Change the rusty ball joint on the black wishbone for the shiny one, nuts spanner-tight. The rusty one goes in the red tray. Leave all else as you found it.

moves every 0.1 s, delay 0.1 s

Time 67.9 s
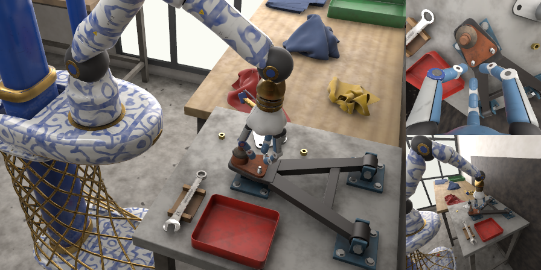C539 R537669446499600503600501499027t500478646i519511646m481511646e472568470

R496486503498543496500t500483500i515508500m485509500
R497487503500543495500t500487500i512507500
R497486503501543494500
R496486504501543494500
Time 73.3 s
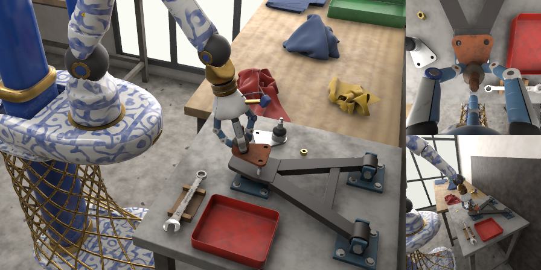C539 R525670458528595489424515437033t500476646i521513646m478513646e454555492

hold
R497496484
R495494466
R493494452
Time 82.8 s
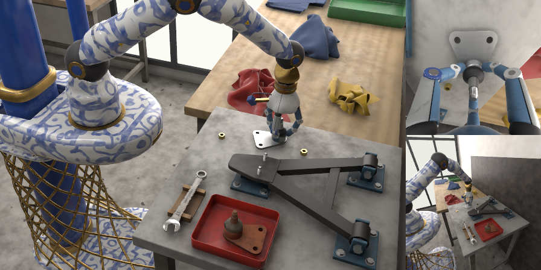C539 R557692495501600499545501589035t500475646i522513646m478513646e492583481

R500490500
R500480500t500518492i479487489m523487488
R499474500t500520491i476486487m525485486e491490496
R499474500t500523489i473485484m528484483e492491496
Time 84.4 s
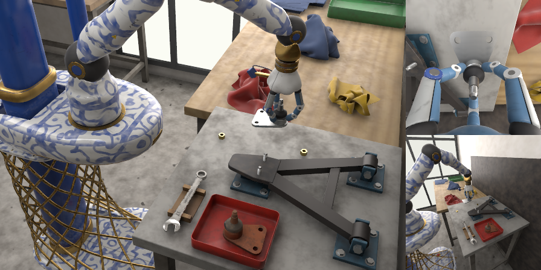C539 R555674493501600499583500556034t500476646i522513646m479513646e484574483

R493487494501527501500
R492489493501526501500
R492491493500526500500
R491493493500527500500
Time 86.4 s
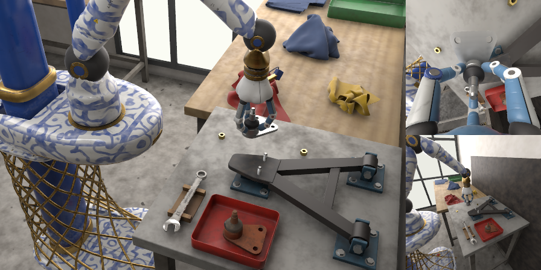C539 R532668474500600500517501401034t500476646i522513646m479513646e467561489

R488499489500527500500
R487499489500527500500i471486483m529484482
R488498489500526500500
R487498489500526500500
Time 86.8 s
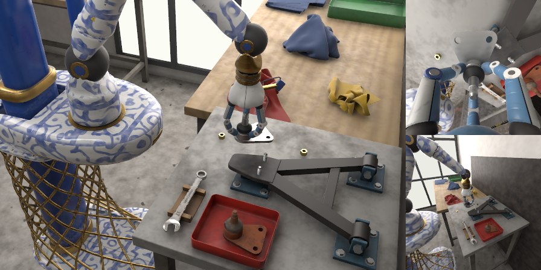C539 R527668469500600501477501403034t500476646i522513646m479513646e465559490

R488498490500527501500
R488499490500527501500
R488499489500526500500
R487498489500526500500
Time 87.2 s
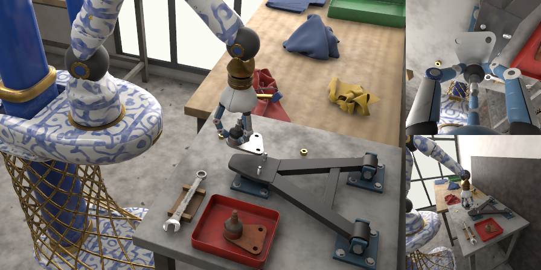C539 R522669465500600501441501419032t500477646i521513646m479513646e463558490

R488498490500525500500
R493499494500516500500
hold
hold
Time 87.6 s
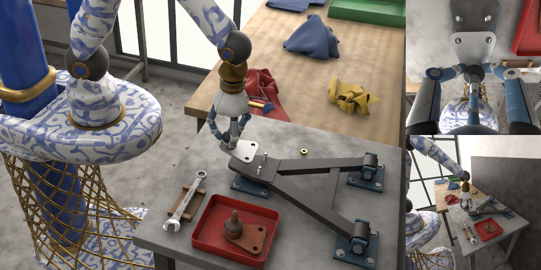C539 R518669461500600502420501440032t500477646i521513646m479513646e461557490

hold
R508497497
R516497494
R519498493
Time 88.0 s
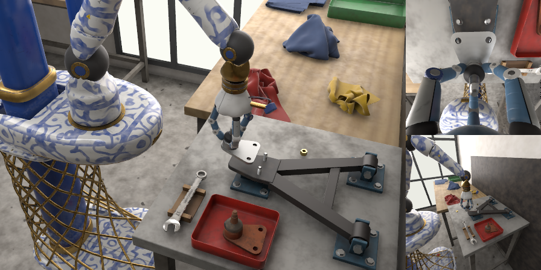C539 R520668461500600501420501439032t500477646i521513646m479513646e462558490

R516500494
R510503496
R504506498
R500507499
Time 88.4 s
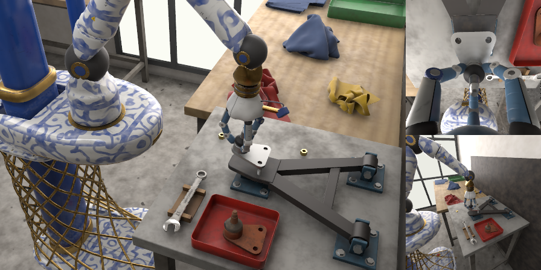C539 R526670458499600502421501439032t500477646i521513646m479513646e467561489

R499507499
hold
R500500500t501522489i473486484
hold
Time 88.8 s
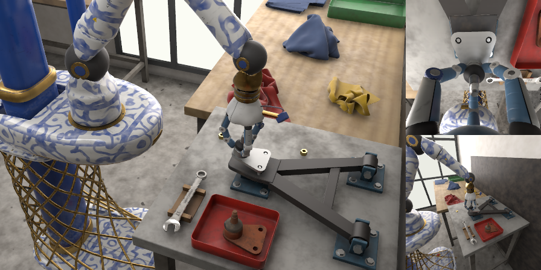C539 R526673458500600501421501439032t500477646i521513646m479513646e469562488

hold
R499503500
R499507500
R500509500500501500500
R500509501
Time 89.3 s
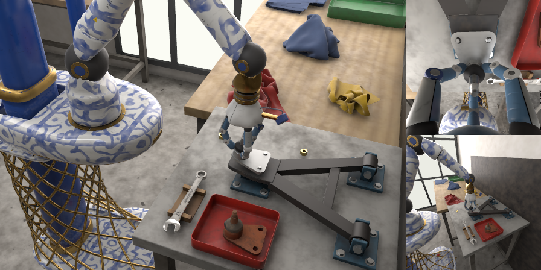C539 R526675458500600501421501439032t500477646i521513646m479513646e470563488

R499505501
hold
R500498500
hold
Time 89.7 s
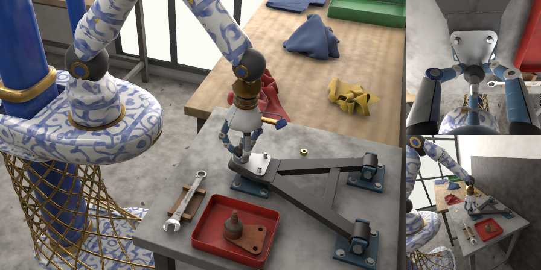C539 R526677458500600501420501440031t500477646i521514646m480512645e471564488

R500500500t501517492i479489489m522489488
Rt500506498i493496497m508496497
Rt500499500i501500500m499500500
Rt500499500i501500500m499500500
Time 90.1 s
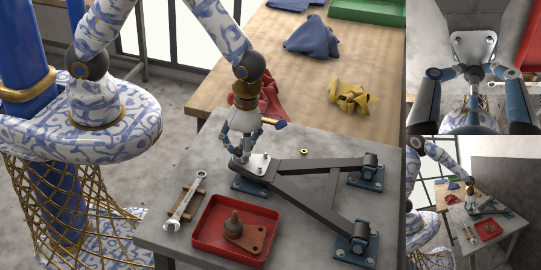C539 R526678458500600501420501440032t500477646i522514646m480512646e472564488

Rt500498500i501501500m499500500
Rt500498500i501501500m499501500
Rt500494500i504502500m496502500
Rt500490500i509504500m492505500
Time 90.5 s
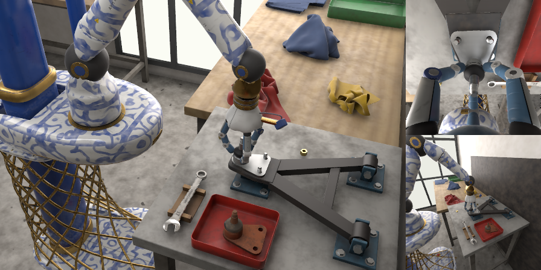C539 R526678458500600501420501440038t500474647i524515646m477513646e472564488

Ri508503500m492505500
Ri504501500m495503500
hold
hold
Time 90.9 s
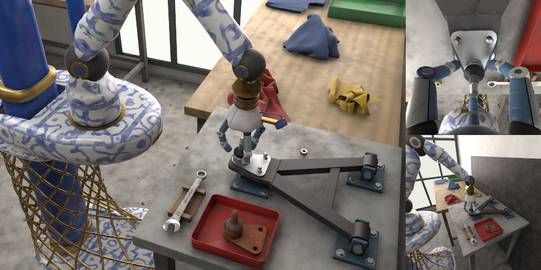C539 R526677458500600501420501440056t500464647i532518646m469518647e471564488

R500497500
R500481500
R500464501
R498453506500498500500
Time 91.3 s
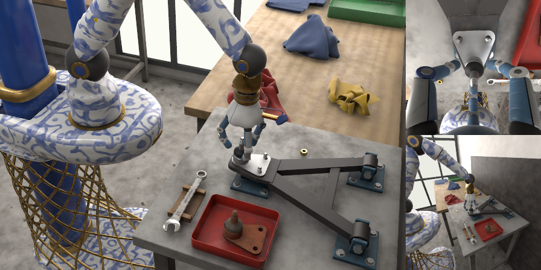C539 R526672458500600501420501440056t500464647i531518646m469518647e470562488

R497453512500494500500
R496466516500479500500
R495483517500462500500
R494494520500454501500
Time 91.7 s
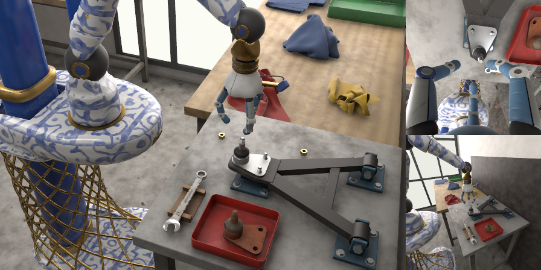C539 R525656464501600501435501424056t500464647i531518646m469518647e459557491

R494498523500453500500
R493500525500453500500
R492501526500453500500
R492502527501453500500
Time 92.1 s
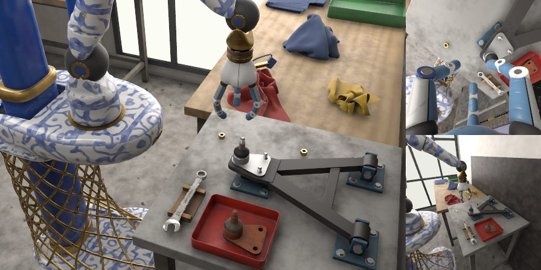C539 R522655473500600500499500400056t500464647i531518646m469518647e454555493

R492502528501453500500
R492503527500453500500
R493504526500453500500
R493506523501453500500
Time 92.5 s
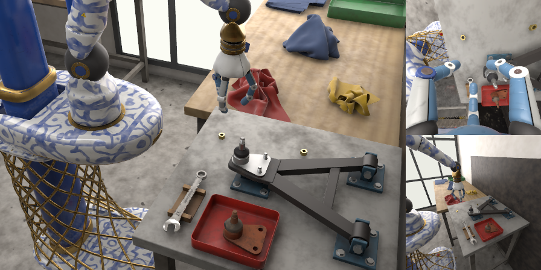C539 R518656485500600500564500423056t500464647i531518646m469518647e450553494

R494508521501453500500
R495511518500453500500
R496514515500453500500
R497517511501453499500
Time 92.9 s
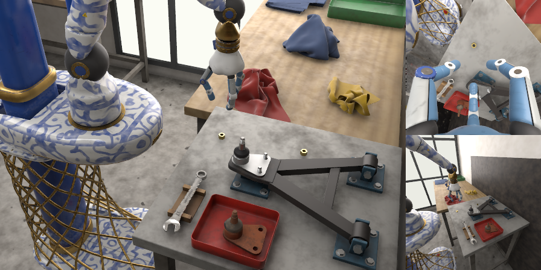C539 R516661493500600500598500482056t500464647i531518646m469518647e449553495

R497520507501453499500
R498523504500453500500
R500526502500453500500
R500527501500453500500
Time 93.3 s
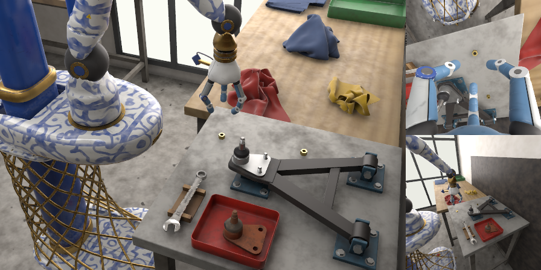C539 R515670496500600500587500550056t500464647i531518646m469518647e453554494

R499528500500453499500
R499527500500454499500
R500525500500457499500
R500515501500473499500
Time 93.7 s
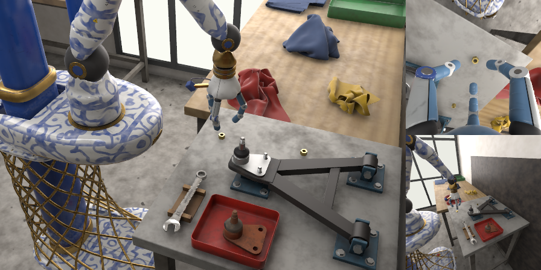C539 R515682496500600500535500594056t500464647i531518646m469518647e461558491

R500505500500490500500
hold
hold
R499513502500507500500t500503500i498499500m502498500
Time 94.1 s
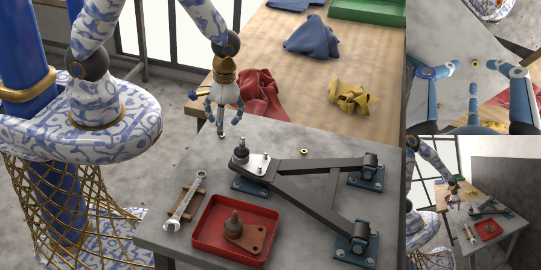C539 R515684496499600500519500598056t500464647i531518646m469518647e464559489

R499525504500511500500t500509500i493496500m507496500
R500526504500508500500t500512500i490494500m510494500
R500518501t500512500i490494500m510494500
R499509500t500505500i494497500m504497500
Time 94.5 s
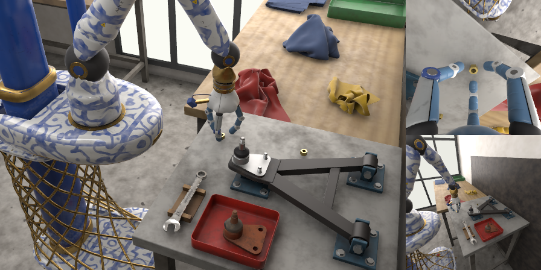C539 R515693498499600500530500596039t500474647i524514647m476514647e471563490

Rt500504500i496498500m505497500
Rt500503499i497498499m504498499
Rt500510496i489494495m512493495
Rt500504500i496498500m503498500
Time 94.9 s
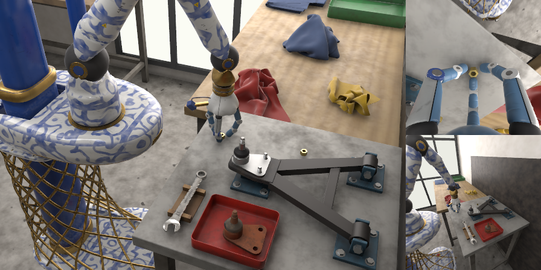C539 R515695498500600500530500596026t500480646i519511646m482510646e472564490

Rt500502501m502499501
Rt500500502i500500502m500500502
Rt500503501i498499501m503499501
Rt500504500i497498500m504498500
Rt500505500i496498500m504498500
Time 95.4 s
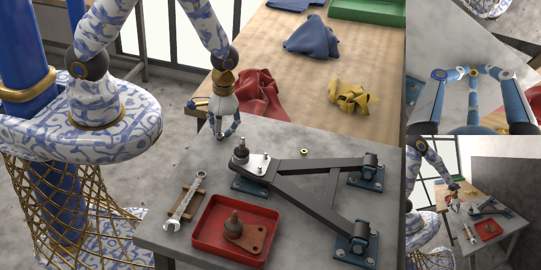C539 R515695498500600500530500596016t500484647i514509646m486508646e472564490

Rt500502499i498499499m503498499
Rt500507496i492495495m509495495
Rt500512493i486492491m515492490
Rt500513493i484491490m516491489
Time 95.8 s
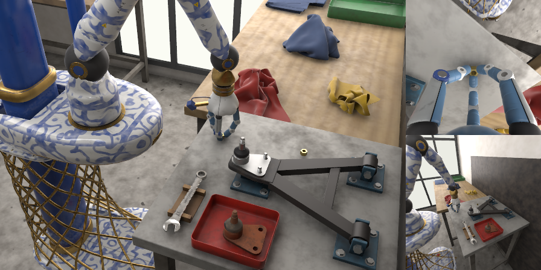C539 R515695498500600500530500596013t500486646i513508646m488507647e472564490

R500497500500499500500i485491491m515491490
R500480500500490500500m515491491
R501462499500478499500
R505450494500468499500
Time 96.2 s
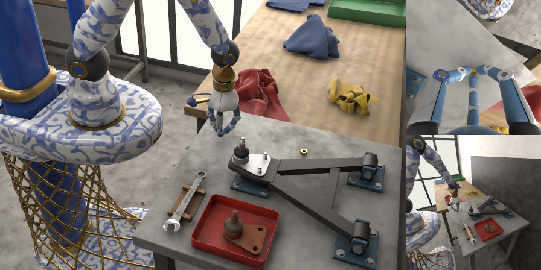C539 R515689498500600500520500598011t500487646i513507646m488507646e470562489

R513450487500462500500
R525464475500460501500
R535481463500461500500
R541493457500463500500
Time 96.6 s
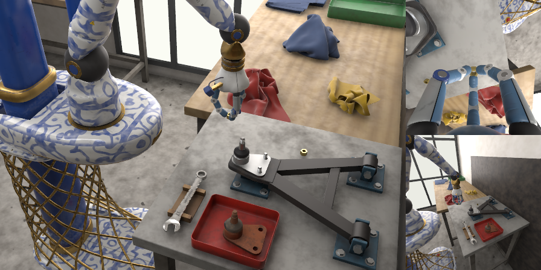C539 R522672490500600500466500594011t500487646i513507646m488507646e459557486

R541498456500465500500
R539500453500465499500
R535501450500465499500
R522501446499465499500
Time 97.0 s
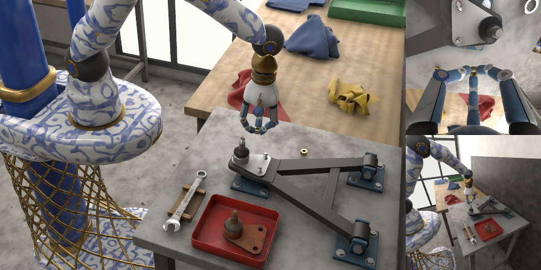C539 R539671471499600501423499564011t500487646i513507646m488507646e469565473

R507501444499465499500
R490500452500468499500e486508467
R479500465500473499500e473510457
R483499480499483499500e475510463
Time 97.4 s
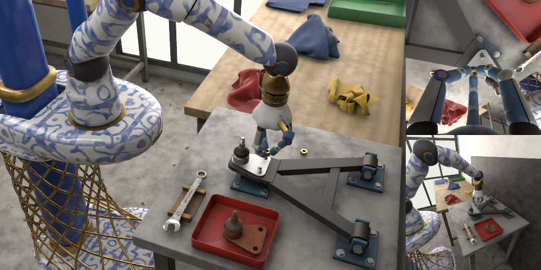C539 R540671450499600501402499521011t500487646i513507646m488507646e469573458

R493499492500493499500
hold
hold
R500507498e501506495
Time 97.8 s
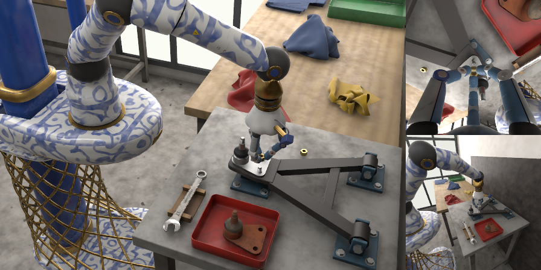C539 R537671447500600500400500510011t500487646i513507646m488507646e463575449

R501514498e502511489
R501518499e503512489
R500516499
R500510500
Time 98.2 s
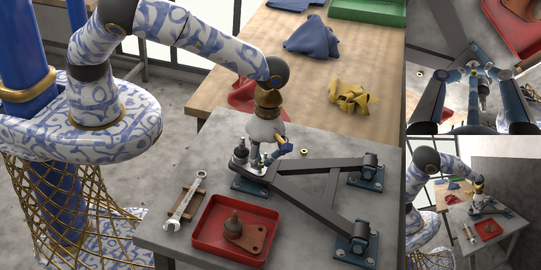C539 R537677446500600500400500510011t500487646i513507646m488507646e463579445

hold
hold
hold
R500503500
R500505500501500501500
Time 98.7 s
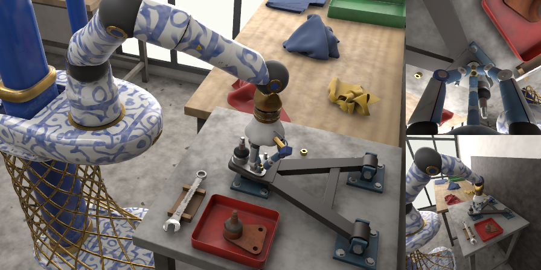C539 R537678446500600500400500510011t500487646i513507646m488507646e464580445

R500505500502500502500
R500503500502504502500e502510492
R500501500501523502500
R500501500500543502500e504497505
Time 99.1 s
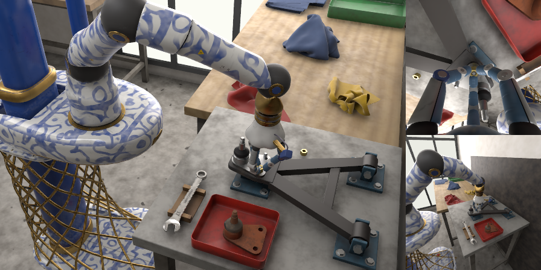C539 R537680446498600502401497512011t500487646i513507646m488507646e465582443

R500501500499553503500
R500501500499555503500
R500501500498556502500
R500501500498556502500
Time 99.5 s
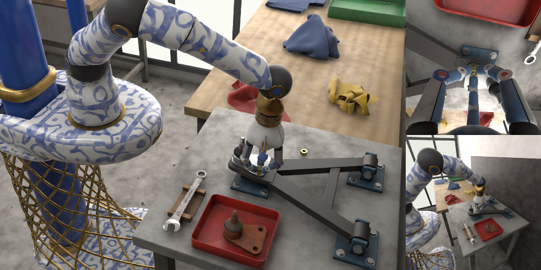C539 R537680446497600503432495573011t500487646i513507646m488507646e467580447

R500501501499556502500
R500501501499556502500
R500502501499556503500
R500502500499556503500
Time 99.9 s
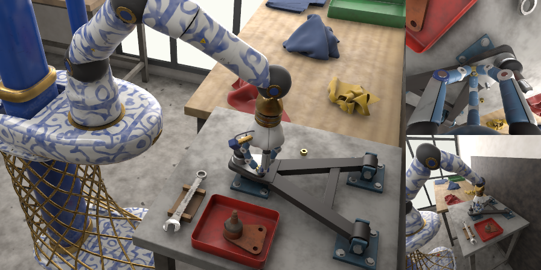C539 R537680446498600503508497600011t500487646i513507646m489507646e469576454

R500501501499555502500
R500501501498555502500
R500502501499556503500
R501502501499556502500
